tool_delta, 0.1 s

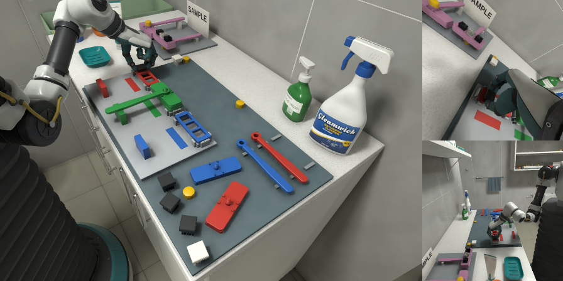R -201 428 736, 0 100 0, 83 0 55, 23, tips 15 28 124, 23 65 126, 7 66 125, -10 42 56, -22 42 51. Base. Camera 485, 3 71 70, 100 -4 0

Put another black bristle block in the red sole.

R500500501500500500485t502517495i499491498m499492498r500499501l500500500 B500500500
